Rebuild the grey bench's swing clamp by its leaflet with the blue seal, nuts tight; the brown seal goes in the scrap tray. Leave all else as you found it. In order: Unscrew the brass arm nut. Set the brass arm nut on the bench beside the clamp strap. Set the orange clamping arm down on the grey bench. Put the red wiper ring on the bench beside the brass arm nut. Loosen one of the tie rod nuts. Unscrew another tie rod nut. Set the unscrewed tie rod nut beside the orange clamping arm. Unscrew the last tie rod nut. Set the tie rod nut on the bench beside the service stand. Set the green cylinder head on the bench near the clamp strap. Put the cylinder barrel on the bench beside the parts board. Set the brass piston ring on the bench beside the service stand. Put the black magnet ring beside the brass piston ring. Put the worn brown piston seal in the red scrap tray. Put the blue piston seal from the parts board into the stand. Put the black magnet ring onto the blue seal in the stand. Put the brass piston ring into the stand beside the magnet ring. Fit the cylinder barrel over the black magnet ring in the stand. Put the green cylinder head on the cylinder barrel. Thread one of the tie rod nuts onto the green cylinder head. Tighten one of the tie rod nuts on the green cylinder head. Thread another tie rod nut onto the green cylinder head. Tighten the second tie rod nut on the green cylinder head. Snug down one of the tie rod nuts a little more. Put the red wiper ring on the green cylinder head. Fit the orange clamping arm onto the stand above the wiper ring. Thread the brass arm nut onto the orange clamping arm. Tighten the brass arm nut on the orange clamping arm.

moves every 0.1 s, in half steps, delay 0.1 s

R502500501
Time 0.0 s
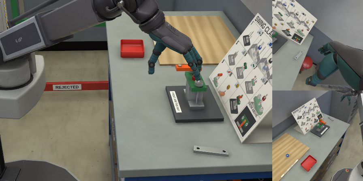C530 R524624496500600500600500492093t515490622i521603619m504605623r487605619l472601598e480586509

hold
Ri501500500r500493502l500498501
Ri502500500m501500500r500464501l501481507
Rm502500500r501442485l504457503
Ri502500500r503438464l509439482
Rr504460461l509450468
Rr503482471l507473470
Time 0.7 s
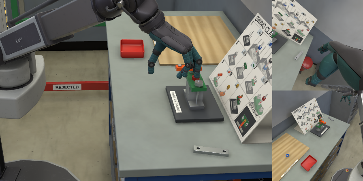C530 R524624496500600500600500492093t515490622i523603619m506605623r488549608l475560603e480586509

Rr501495487l503492483
hold
R503498500
R503488500r500500498l501500498e501488498
R503476500l501500499e498474499
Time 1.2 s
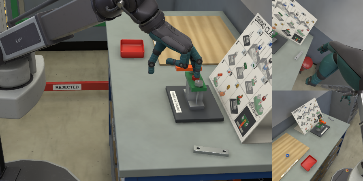C530 R524623496500600501600500492093t515490622i524603619m506605623r491531580l481532572e480585509

R500466500e500468500
R500458500e500460500
R502456501e502456501
R503454500e500454500
R503462500e502460501
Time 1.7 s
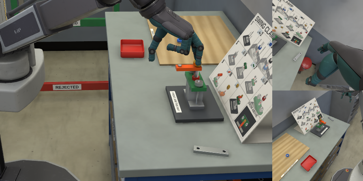C530 R524612496500600500600500492093t515490622i524603619m506605623r491532579l482532571e480573509

R503464500e500462500
R502458501e500458500
R502456501e500456500
R502454501e500454500
R503456500e503456500
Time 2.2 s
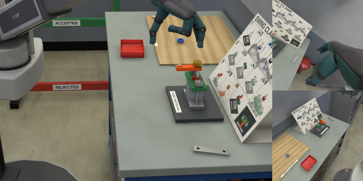C530 R524602496500600501600500492093t515490622i524603619m506605623r491532579l482532571e480564509

R503456500e503456500
R503458500e501458498
R502458501e500456500
R502456501e500456500
R502456501e500456500
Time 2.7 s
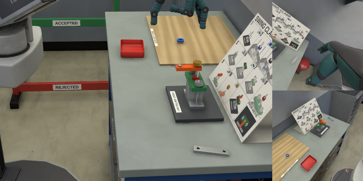C530 R524590496500600501600500492093t515490622i524603619m506605623r491532579l482532571e480552509

R503460500e500458500
R503466500e500464500
R503476500e500474500
R502488501
hold
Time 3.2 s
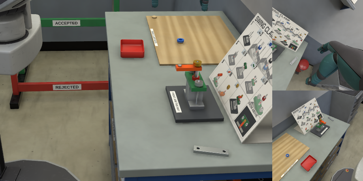C530 R524579496500600500600500492093t515490622i524603619m506605623r491532579l482532571e480541509

hold
hold
hold
R505506507500506500500t500502500i500499501m500498500
R510518519500512500500t500506500i500496502m500495500
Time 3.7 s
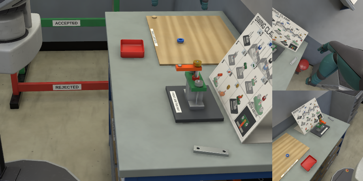C530 R524580497500600501600500490093t515490622i524603619m506605623r491532579l482532571e480541510

R516534537500520500500t500509500i500492502m500491500
R523546554500530500500t500511500i500490503m500489500
R526558565499540502500t500511500i500490502m500489500
R531564571499544502500t500511500m500489500
R531566574498544499500t500511500i500493501m500489500
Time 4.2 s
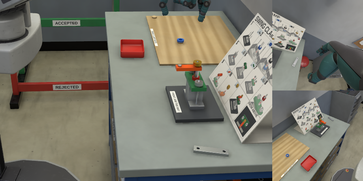C530 R530593512500600501592500460070t515505622i524590622m506590623r491532579l482532571e485554532

R531566574498544499500t500509500i500492501m500489500
R531566574500544500500t500507500i500489501m500489500
R531566574500544500500t500505500i500489500m500495500
R531566574500544500500t500505500i500492500m500495500
R531566571500544500500t500505500i500495500
